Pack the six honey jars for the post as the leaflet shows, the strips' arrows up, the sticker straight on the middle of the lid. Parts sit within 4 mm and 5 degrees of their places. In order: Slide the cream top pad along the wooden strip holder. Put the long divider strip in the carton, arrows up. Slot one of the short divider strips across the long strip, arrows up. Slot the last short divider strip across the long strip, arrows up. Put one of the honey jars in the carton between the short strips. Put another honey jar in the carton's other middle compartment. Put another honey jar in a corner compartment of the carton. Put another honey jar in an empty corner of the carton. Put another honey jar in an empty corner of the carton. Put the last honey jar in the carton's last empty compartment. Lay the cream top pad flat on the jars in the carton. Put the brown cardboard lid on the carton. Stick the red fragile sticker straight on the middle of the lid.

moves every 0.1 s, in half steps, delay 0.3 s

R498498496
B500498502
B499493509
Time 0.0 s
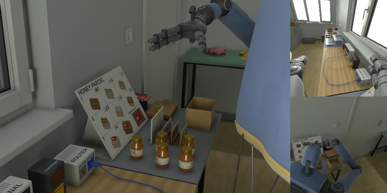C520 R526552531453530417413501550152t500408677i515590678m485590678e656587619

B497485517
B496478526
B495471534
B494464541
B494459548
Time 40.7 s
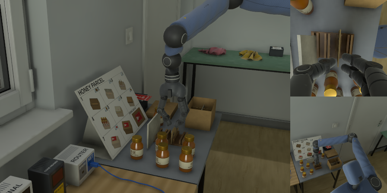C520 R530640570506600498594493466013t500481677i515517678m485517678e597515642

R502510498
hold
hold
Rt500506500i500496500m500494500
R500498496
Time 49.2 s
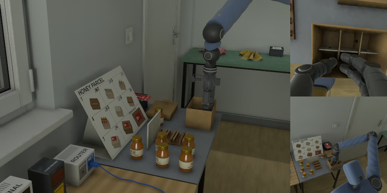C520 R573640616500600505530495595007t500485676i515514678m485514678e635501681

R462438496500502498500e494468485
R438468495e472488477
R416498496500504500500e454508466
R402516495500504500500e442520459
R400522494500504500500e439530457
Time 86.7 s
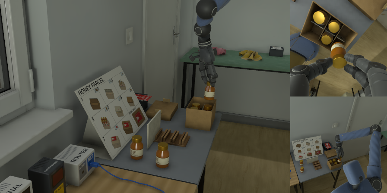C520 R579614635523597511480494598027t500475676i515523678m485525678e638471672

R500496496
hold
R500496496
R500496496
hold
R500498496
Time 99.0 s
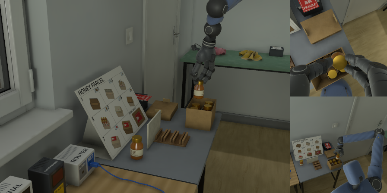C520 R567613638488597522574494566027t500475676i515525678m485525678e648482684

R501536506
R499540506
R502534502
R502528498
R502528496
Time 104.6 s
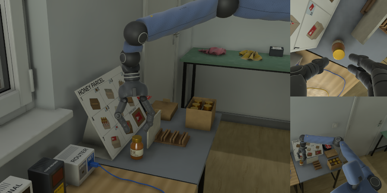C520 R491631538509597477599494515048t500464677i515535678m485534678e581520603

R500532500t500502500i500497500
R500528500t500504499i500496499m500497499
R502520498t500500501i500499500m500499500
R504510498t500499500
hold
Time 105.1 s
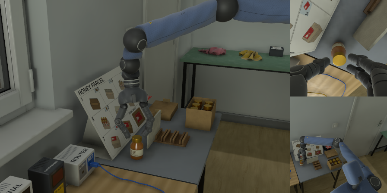C520 R491638539510597477599494515042t500467676i515532678m485532678e581524602

Rm500501500
Rt500504500i500497500m500496500
Ri500496500m500495500
Rt500505500i500496500
Rt500505500i500496500m500495500
Rt500505500i500496500m500501500
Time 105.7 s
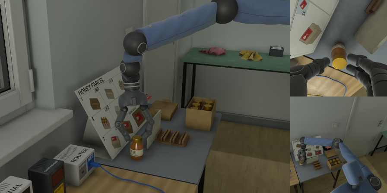C520 R491641539509597477599494515041t500467676i515530678m485531678e581526602

Rt500501500i500500501m500499500
Rt500503499i500498500m500496499
Rt500507498i500495499m500492498
Rt500506498i500495498
Rt500507497m500492498
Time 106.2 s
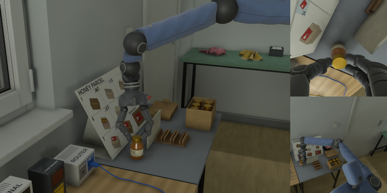C520 R491641539509597477599494515031t500473677i515526678m485528678e581526602

Rt500508497i500496498
Rt500509497i500494498m500491497
Rm500491498
R502496498
R502484498
R502464498
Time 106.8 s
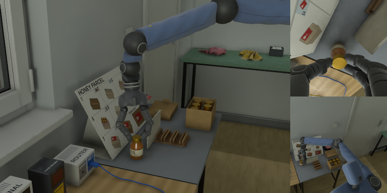C520 R491641539509597477599494515028t500474676i515524677m485526678e581526602

R502434498t500510497m500490497
R502410498
R502394498t500511497i500493499m500489497e503436492
R504392500t500512496i500492498m500488496e507418493
R515396514t500513496e515418512
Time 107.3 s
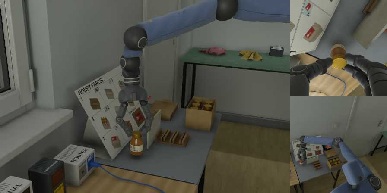C520 R491633539509597477599494515028t500474676i515524677m485526678e581522603

R531408530e522436539
R551434546e530458570
R567458562e538472593
R578480571e543486602
R580490572e547492600
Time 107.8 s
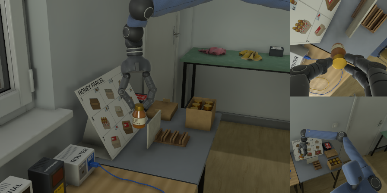C520 R495606542509597477599495515027t500475676i515524678m485526678e585501610

R580498572498498498500
R581498570t500512496i500493498
R581500570
R579498569
R580498572
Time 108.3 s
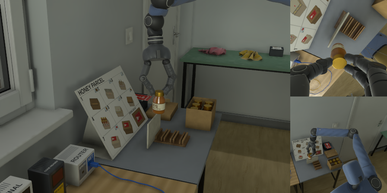C520 R515600561508597477599495516027t500475676i515524678m485526678e599495639

R580498572500498498500e562498574
R580498572e565492568
R579498569
R579498569
R579498569
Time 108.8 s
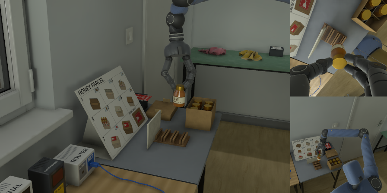C520 R537601581509597477599495516027t500475676i515524678m485526678e617494663

R578502571500498498500
R575512567
R562532554e554518540
R546550540e533524526
R526548521
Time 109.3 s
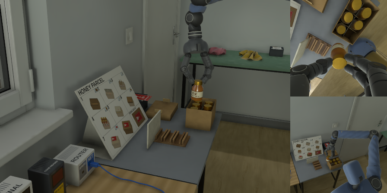C520 R559601601509597477598495517027t500475676i515524678m485526678e639495682

R509534505
R502514498
hold
hold
hold
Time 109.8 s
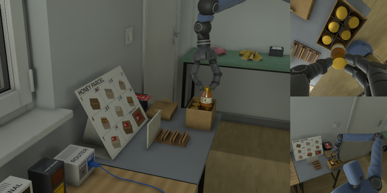C520 R570613611510597476598494517027t500475676i515524678m485526678e648500690

hold
R500496496
hold
R500496496
hold
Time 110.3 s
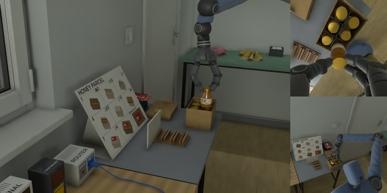C520 R570613611510597477598494517027t500475676i515524678m485526678e649501690

hold
R500510498
R502526498
R505540494
R505544491
R503540492
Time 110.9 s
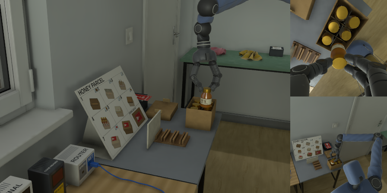C520 R570614611510597477598494517027t500475676i515524678m485526678e648501690

R502536496
R502538498e492518497
R502544500e489522495
R502536500e492526497
R502526500t500509497i500495498m500491497
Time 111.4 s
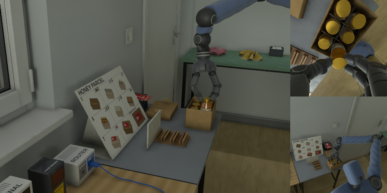C520 R570626610510597477598494517027t500475676i515524678m485526678e646509690

R502512498t500503499i500498499m500497499
Rt500499500i500501500m500501500
R502496496t500498500i500502500m500502500
Rt500497500i500504500m500504500
hold
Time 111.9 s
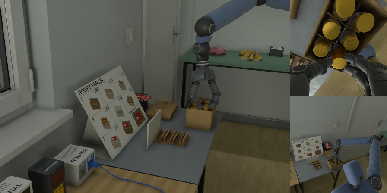C520 R570636610510597476598494517028t500474676i515524678m485526678e644513689

Ri500503500m500504500
hold
Rm500504501
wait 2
R502486498m500504501
R502468498t500497500i500504500m500507501
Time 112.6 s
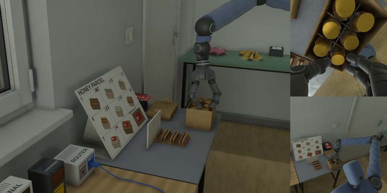C520 R570635610510597477598494517036t500470677i515528678m485529677e644513690

R500444496502498500500t500496500m500504500
R500426496502496498500m500501500
R498426498504490498500m500499500
R498442500506484499500
R498464500508476499500m500499500e478462477
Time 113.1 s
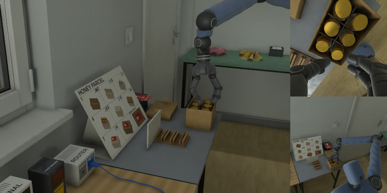C520 R571627610510597477598494518043t500467677i515532678m485534678e646509690

R500486500508470499500e471466472
R500502500510468497500e463476470
R500510500512466499500e458468461
R500516500512466499500e457456455
R500514502512466499500e461464457
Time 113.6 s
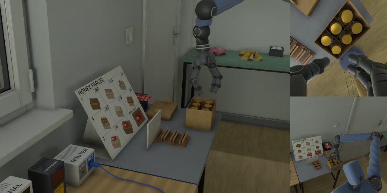C520 R570617611514598486592492538044t500466677i515532678m485533678e642498685

R500514500512466499500e464480464
R502514500512466499500
R502514500512466499500
R502516500510466499500
R502516500510466499500
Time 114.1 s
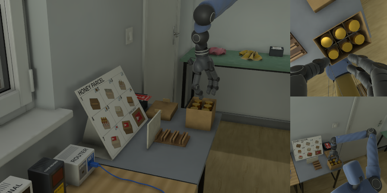C520 R570622612517599502575486565044t500466677i515532678m485533678e631489674

R502514500512468501500
R500514500512468501500
R502514500512466499500
R502512500510470499500
R500512498508476501500e481494476
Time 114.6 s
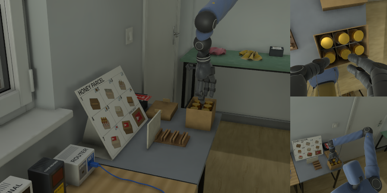C520 R570627614514597517551478583044t500466677i515532678m485533678e623487666

R502514500506482501500e486500484
R502514498504490500500
R502516498
R500514498
R504508498500500500500
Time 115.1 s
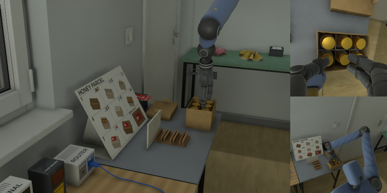C520 R570631615509596527530471591044t500466677i515532678m485533678e617485659

R506502499
R508500501
R510500503t500498501
R512500503
R512500503t500497501
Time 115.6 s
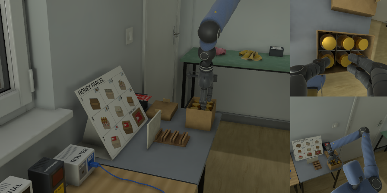C520 R571634615509596528530471591043t500468676i515532678m485533678e616488659

R511500505
R511500505
R512502503
R510502501
R510502501t500497501
